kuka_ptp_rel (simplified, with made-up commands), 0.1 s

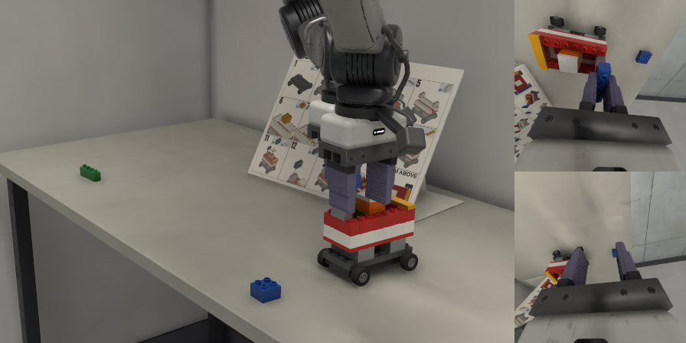R joints 67 49 -123 114 49 -54 -54, 332 -254 189, 0 0 -100, -69 -72 0, 48. L joints 23 3 -74 92 23 -95 -149, 292 -85 168, 0 0 -100, -69 -72 0, 15. Torso joints 589. Base. Camera 404 -1137 488, -21 93 -29, 97 22 0

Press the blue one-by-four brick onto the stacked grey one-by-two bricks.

L: PTP_REL {A1 -0.05, A2 -0.04, A3 -0.10, A4 -0.46, A5 -0.07, A6 0.45, A7 -0.08}
L: GRIP(0.0)
